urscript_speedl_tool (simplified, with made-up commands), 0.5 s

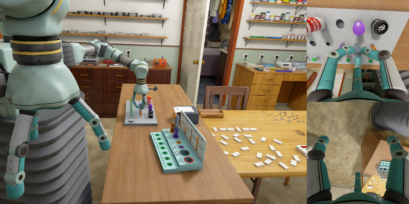R -154 211 289, 0 100 0, 17 0 99, 142, tips 0 -82 147, 71 41 147, -71 41 147. L -56 520 1208, 1 100 0, 61 0 -79, 18, tips 0 17 146, 15 -9 146, -15 -9 146. Base. Camera 592, 2 37 93, 100 -4 0

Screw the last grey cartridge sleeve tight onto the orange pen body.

right: speedl(in_tool([0.000, 0.000, 0.000, 0.00, 0.00, 0.00]), a=5)
right: rq_move(0)
right: set_thumb([0.000, 0.000, 0.000])
right: set_index([0.000, 0.000, 0.000])
right: set_middle([0.000, 0.000, 0.000])
left: speedl(in_tool([0.000, 0.000, 0.002, 0.00, 0.00, 0.00]), a=5)
left: rq_move(255)
left: set_thumb([0.000, -0.013, -0.003])
left: set_index([-0.014, 0.008, -0.003])
left: set_middle([0.015, 0.008, -0.003])
set_base([0.000, 0.000, 0.000])
